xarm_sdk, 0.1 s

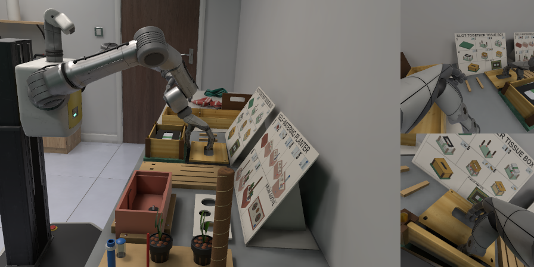R 641 -33 41, 0 0 -100, 99 -11 0, 68, tips 12 9 134, 25 93 135, 6 94 135, -11 94 131. L 554 301 176, -6 -58 -81, -99 12 -1, 104, tips 8 13 132, 25 -114 134, 7 -114 134, -11 -116 130. Base. Camera 492 -1413 539, 11 95 -30, 99 -9 5
right.set_servo_cartesian([641.1, -33.0, 41.3, -179.9, 0.1, 83.8])
right.set_gripper_position(557)
right.move_thumb(11.8, 9.1, 133.8)
right.move_index(24.6, 93.0, 135.4)
right.move_middle(6.3, 93.6, 135.4)
right.move_ring(-11.2, 94.0, 131.5)
left.set_servo_cartesian([553.7, 301.4, 176.2, -179.6, -35.4, -96.9])
left.set_gripper_position(850)
left.move_thumb(8.5, 12.8, 131.5)
left.move_index(25.2, -114.1, 133.6)
left.move_middle(6.6, -114.5, 134.2)
left.move_ring(-10.9, -115.6, 130.4)
base.move(0.0, 0.0, 0.0)

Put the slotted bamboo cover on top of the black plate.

right.set_servo_cartesian([640.9, -33.6, 26.0, -180.0, 0.1, 83.7])
right.set_gripper_position(558)
right.move_thumb(12.1, 8.8, 133.9)
right.move_index(24.6, 92.8, 135.4)
right.move_middle(6.3, 93.5, 135.4)
right.move_ring(-11.2, 93.8, 131.5)
left.set_servo_cartesian([553.5, 301.5, 176.3, -179.6, -35.4, -96.9])
left.move_thumb(8.7, 12.7, 131.6)
left.move_middle(6.6, -114.6, 134.2)
left.move_ring(-10.9, -115.8, 130.3)
